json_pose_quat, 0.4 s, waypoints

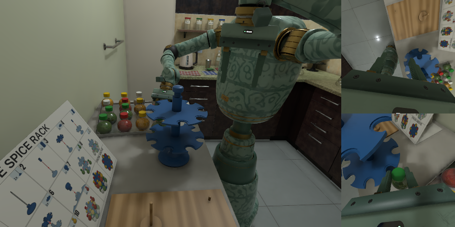R 500 31 134, 44 61 -66, 81 -59 0, 35. L 422 403 391, 1 -1 -100, 75 -67 1, 60. Base. Camera 738 778 510, -33 -84 -42, -94 34 4
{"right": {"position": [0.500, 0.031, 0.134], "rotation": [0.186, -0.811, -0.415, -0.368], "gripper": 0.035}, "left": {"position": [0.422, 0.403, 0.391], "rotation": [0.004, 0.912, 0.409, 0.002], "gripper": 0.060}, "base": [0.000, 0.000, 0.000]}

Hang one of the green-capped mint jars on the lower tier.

{"right": {"position": [0.495, 0.069, 0.130], "gripper": 0.025}}
